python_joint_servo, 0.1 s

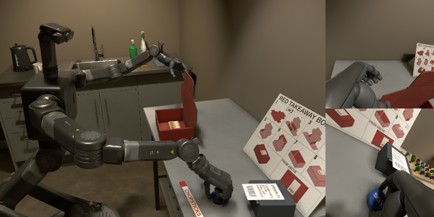R joints 91 56 -94 60 69 -46 35, 655 -507 870, 6 -2 -100, 94 -35 7, 31, tips 15 12 124, 15 72 125, 6 43 74, -10 40 66, -21 39 60. L joints 82 45 -48 72 93 -62 41, 655 221 1098, 5 -79 -62, -100 -7 1, 51, tips 15 -14 124, 21 -80 126, 4 -80 125, -13 -80 121, -27 -83 110. Torso joints 240. Base. Camera 382 -1201 1530, 11 91 -40, 99 -13 -3
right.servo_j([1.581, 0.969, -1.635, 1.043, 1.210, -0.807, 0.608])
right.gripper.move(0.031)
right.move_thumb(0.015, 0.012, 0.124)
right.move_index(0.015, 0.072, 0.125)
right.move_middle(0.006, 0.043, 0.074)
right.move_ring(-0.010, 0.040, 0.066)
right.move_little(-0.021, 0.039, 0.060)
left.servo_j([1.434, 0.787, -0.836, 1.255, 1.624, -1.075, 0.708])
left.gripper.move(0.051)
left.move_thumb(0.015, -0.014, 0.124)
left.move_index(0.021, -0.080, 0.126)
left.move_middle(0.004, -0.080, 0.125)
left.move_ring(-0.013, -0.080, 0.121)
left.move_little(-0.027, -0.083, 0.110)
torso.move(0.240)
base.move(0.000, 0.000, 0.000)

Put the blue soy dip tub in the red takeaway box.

right.servo_j([1.582, 0.969, -1.635, 1.043, 1.212, -0.809, 0.606])
right.gripper.move(0.014)
right.move_thumb(0.015, 0.021, 0.124)
right.move_index(0.016, 0.063, 0.124)
right.move_middle(0.006, 0.043, 0.072)
right.move_ring(-0.010, 0.040, 0.063)
right.move_little(-0.020, 0.039, 0.057)
left.move_thumb(0.015, -0.014, 0.125)
left.move_middle(0.004, -0.081, 0.125)
left.move_ring(-0.013, -0.081, 0.121)
